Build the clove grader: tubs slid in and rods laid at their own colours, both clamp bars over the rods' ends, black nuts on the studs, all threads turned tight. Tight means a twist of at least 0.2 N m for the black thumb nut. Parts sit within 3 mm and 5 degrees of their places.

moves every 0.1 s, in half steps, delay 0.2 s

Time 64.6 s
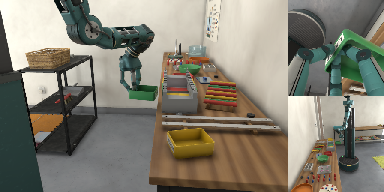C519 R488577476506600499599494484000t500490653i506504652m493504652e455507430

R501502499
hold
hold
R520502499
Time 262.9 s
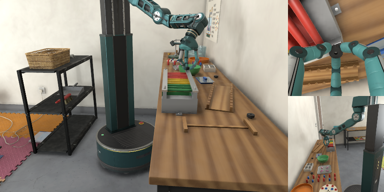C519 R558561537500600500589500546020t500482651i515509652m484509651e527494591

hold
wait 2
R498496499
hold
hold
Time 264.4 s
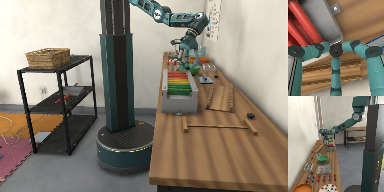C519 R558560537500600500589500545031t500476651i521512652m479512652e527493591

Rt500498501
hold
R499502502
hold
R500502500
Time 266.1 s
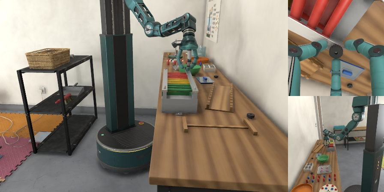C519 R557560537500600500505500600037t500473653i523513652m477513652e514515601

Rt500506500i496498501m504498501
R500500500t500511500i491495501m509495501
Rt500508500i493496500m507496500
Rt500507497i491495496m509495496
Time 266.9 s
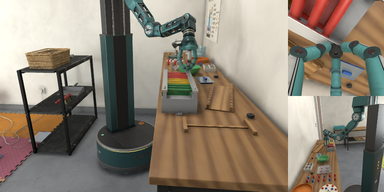C519 R558561537500600500506500600021t500482652i516509651m483510652e514515601

R499498502500564500500t500518490i479488486m523487485
R502498501500570500500t500520489i476486484m526485483
R502498501500570500500t500521488i475486483m527484481
R500498500500572500500m526485482
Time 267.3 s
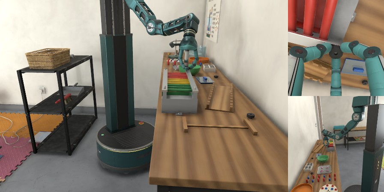C519 R558561537500600500544500590020t500482651i516509651m483510651e519510599

R500498500500572500500
R500498500500572500500
R500498500500556500500
R500498500500530500500
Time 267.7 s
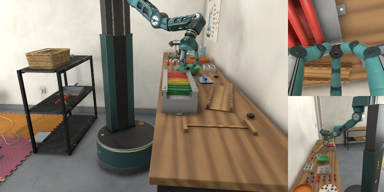C519 R558561537501600500583500556020t500482651i516509651m484510651e525498593

hold
hold
hold
R504496501t500510496i486492493m515491493
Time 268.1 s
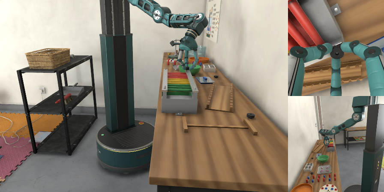C519 R557561536500600500589500545020t500484651i516509651m483510651e527494591

Rt500499500i499500500m501500500
Ri501500500m499500500
R504498501500500500500t500499499i501501499m499500499
R502498501t500499499i501501499m499500499
Rt500499499i502501499m498501499
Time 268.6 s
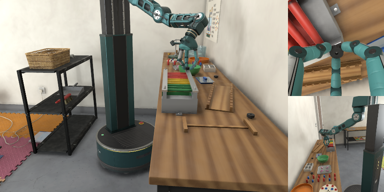C519 R557560537500600500589500545025t500481651i518510652m481511652e527493591

Rt500495500i505503500m496502500
Rt500493501i504502501
R500500500500494500500i503502501
R500502500500462500500t500497501m499501501
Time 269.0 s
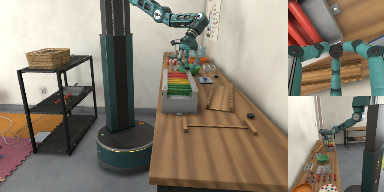C519 R558560537500600500589500545033t500476651i522513651m478513652e527493591

R500504500500428500500
R499502502500412500500
R499500502500410500500
R498500499500410500500
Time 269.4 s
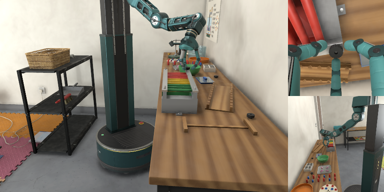C519 R558560537500600500562500579037t500473652i523513652m477513653e522505597

R498500499498416499500
R498500499498446499500
hold
hold
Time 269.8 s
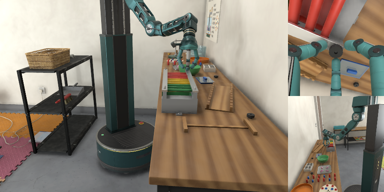C519 R558560537500600500509500600037t500473652i523513652m477513653e515514601

hold
Rt500505501i496498501m505497500
Rt500510501i491495501m510494500
Rt500504500i498499500m503499499
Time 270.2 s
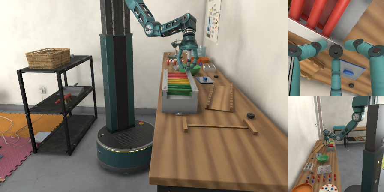C519 R558560537500600500509500600033t500475653i521512653m479512653e515515601

Rt500508497i490494496m510494496
Rt500514493i483490490m519489490
Rt500520489i475486484m526485484
R500498500500520500500t500515493i481489489m521488488
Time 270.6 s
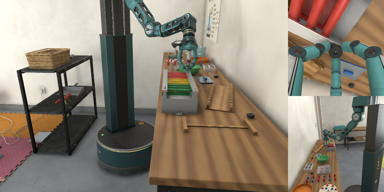C519 R558560537500600500509500600021t500481652i516509652m483510652e515515601

R500500500500556500500t500517491i479488487m523487486
R500500500500580500500t500519490i477486484m525485483
R500498500500590500500t500521488i474485482m527484481
R500498500502592501500
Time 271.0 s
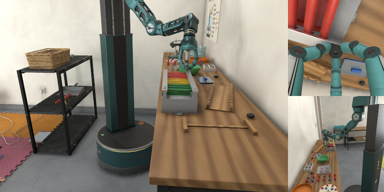C519 R558561537500600500542500591020t500481652i516509651m484509652e519510599

R501498498500594500500
R499498497500572500500i476486484
R498498499500536500500
R498498499500512500500
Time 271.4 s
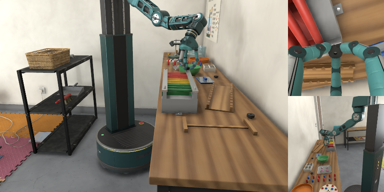C519 R558561537500600500588499547020t500481651i515509651m484509652e526496592

R499498497
hold
hold
Rt500511495i488493493m515491492
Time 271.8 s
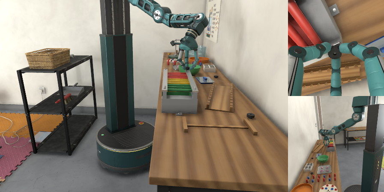C519 R558561537500600500589500546020t500481651i514508651m483510652e527494591

R499496496t500499500i499500500m501500500
Ri501500500m499500500
Rt500498500i501501500m499500500
Ri501501499m499500499
Rt500497500i501501499m499501499
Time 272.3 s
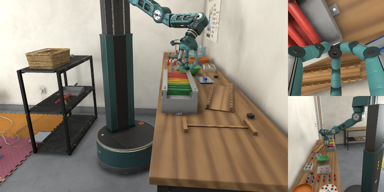C519 R557560537500600500589500545025t500479652i516509652m480511653e527494591

Rt500496501i505503500m496502500
Rt500496500i506504500
Rt500497501i506503501
Rt500498500i503502501
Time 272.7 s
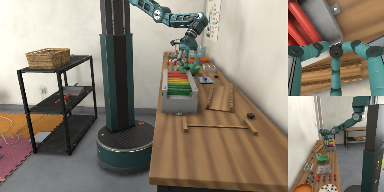C519 R557560537500600500589500545033t500475652i521512651m478513652e527494591

R500490500500498500500t500501500i498499500m503498499
R500472500500492500500t500507497i491495496m510494496
R508466520500480500500t500501500i499499500m501499500
R522474556500468500500t500505498i493496497m507496497
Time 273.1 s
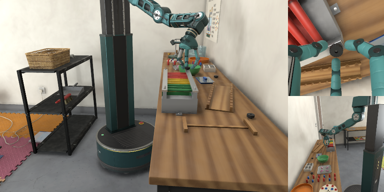C519 R558556537501600500587499549027t500478651i519511650m482510650e526495591

R534488587500458500500t500497502i503502502m496502502
R542500607499452502500
R544508614499450502500
R544508614500450500500i502501501
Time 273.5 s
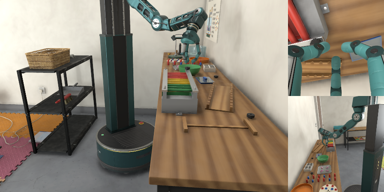C519 R565554556500600500568500574031t500476652i520512652m480512652e525509605

R544508614503452499500
R545508612502452501500
R545508612502450501500
R545508612500450500500
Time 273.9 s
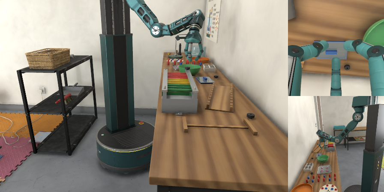C519 R573556578500600500541500591032t500475653i521512652m479512652e524518621

R546508614501452498500
R544508614503452499500
R545506612502452501500
R546506610500452500500
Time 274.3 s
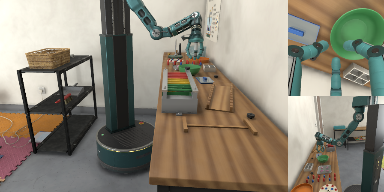C519 R584558605500600500500500600032t500475653i521512652m479512652e523522633

R545508612501452498500
R545508612503450499500
R545506612502450501500
R545506612500452500500
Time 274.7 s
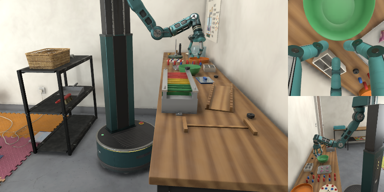C519 R593559630500600500464500593032t500475653i521512652m479512652e524522644

R543512611501452498500
R544520609503452499500
R540534602503456499500
R534550587501462498500
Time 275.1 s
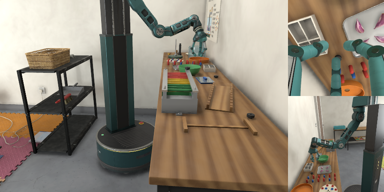C519 R601562651499600500437500578032t500475653i521512652m479512652e527519654

R526552568501470498500
R520540549503480499500
R512524527503488499500
R503510509
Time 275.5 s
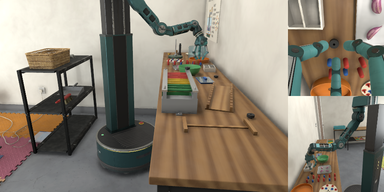C519 R607571667499600500421499561032t500475653i521512652m479512652e530516660

R500502500
hold
hold
hold
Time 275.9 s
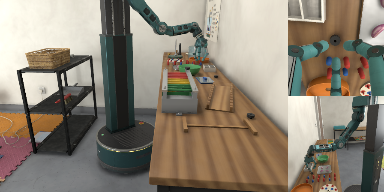C519 R608573668500600501419500559032t500475653i521512652m479512652e530515660

R501500498
R501500496
hold
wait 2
R500514500
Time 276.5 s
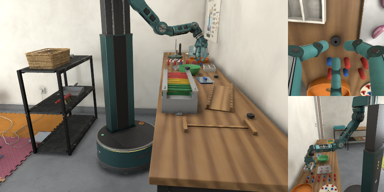C519 R608573668500600501419500559032t500475653i521512652m479512652e530515660

R500532500
R500540500
R502540501
R502536501
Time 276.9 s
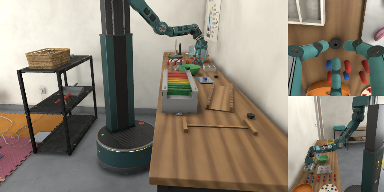C519 R608579668500600500419499559032t500475653i521512652m479512652e531515660

R500530500
R498518499
hold
hold
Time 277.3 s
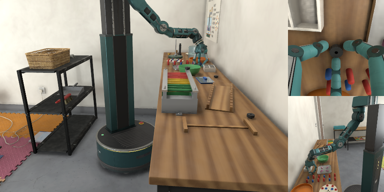C519 R608585668500600501419500559032t500475653i521512652m479512652e532514660

hold
Rt500505500i496498500m504498500
hold
Rt500505500i496498500m504498500
Rt500505500i496498500m504498500
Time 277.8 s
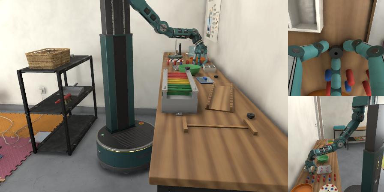C519 R608585668500600501419500559027t500479653i519511652m481511652e532514660

Rt500502499i499499499m501499499
Rt500505498i494496497m507496497
Rt500509496i489494494m512493494
Rt500511495i486492493m514492493
R500488500
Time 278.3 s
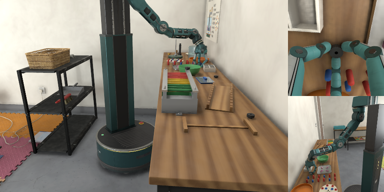C519 R608585668500600501419500559023t500481653i517510652m483510652e532514660

R500468500i487493494
R488454479498504499500
R467454447498508499500
R447462417500512500500
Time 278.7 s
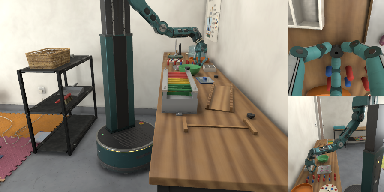C519 R606578665500600500421501561022t500482652i517510652m483510652e530516659

R436468401501514503500
R432470393499516502500
R430472392499518502500
R430474393499518502500
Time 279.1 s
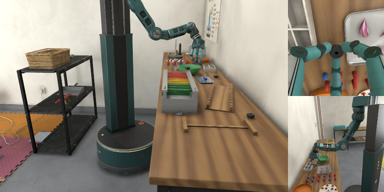C519 R595571646500600500426500568022t500482652i517510652m483510652e518526650

R431474391499516502500
R433476391500516500500
R431478391500516500500
R430480392499516502500
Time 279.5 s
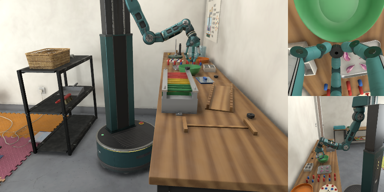C519 R579565620501600501437500578022t500482652i517510652m483510652e507531641

R432480393497516501500
R433478391497518501500
R432480393499518502500
R432478393499516502500
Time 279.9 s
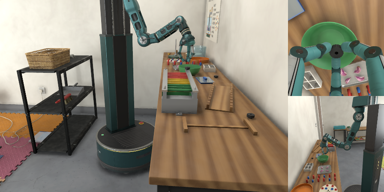C519 R564560596500600500447500585022t500482652i517510652m483510652e501533634

R431478391497516501500
R431478391498516499500
R432480393500516500500
R432478393499516502500
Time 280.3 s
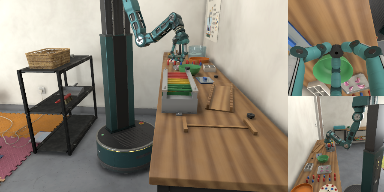C519 R551557576500600500456500590022t500482652i517510652m483510652e498532626

R432478393497518501500
R434478396498516499500
R438480401500516500500
R449490420499512502500
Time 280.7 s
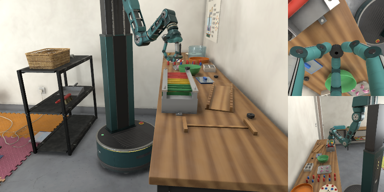C519 R537552552500600500468500595022t500482652i517510652m483510652e497529614

R466508449497508501500
R482516473
Ri487494494m514493493
hold
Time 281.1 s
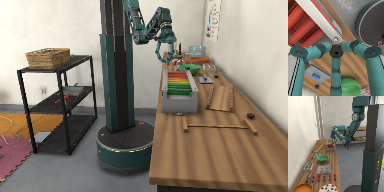C519 R529553539500600500474500597022t500482652i517510652m483510652e496526607

Ri487494494m514493493
Ri487494494m514493493
Ri487494494m514494493
Ri487494494m514494493
R499500502i487494494m514494493
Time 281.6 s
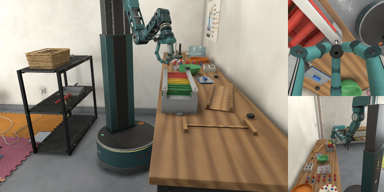C519 R529553540500600500474500597021t500482652i517510652m483510652e496527607

Ri487494494m514494493
Ri487494494m514494493
Ri487494494m514494493
Ri487494494m514494493
Ri487494494m514494493
R500504500i487494494m514494493
R502508501i487494494m514494493
R502512501i487494494m514494493
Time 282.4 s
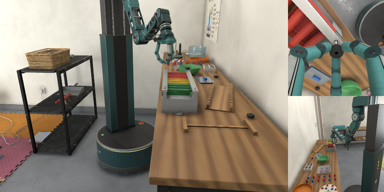C519 R529553540500600500474500597021t500482652i517510652m483510652e495527607

R501512498500502500500i487494494m514494493
R501512498i487494494m514494493
R500512500i487494494m514494493
R500512500i487494494m514494493
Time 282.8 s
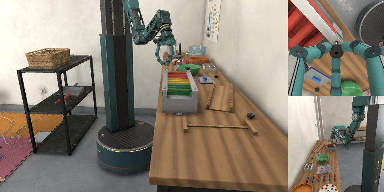C519 R529555540500600500475500597021t500482652i517510652m483510652e495527608

R500510500i487494494m514494493
R500510500i487494494m514494493
R500512500i487494494m514494493
R500512500i487494494m514494493
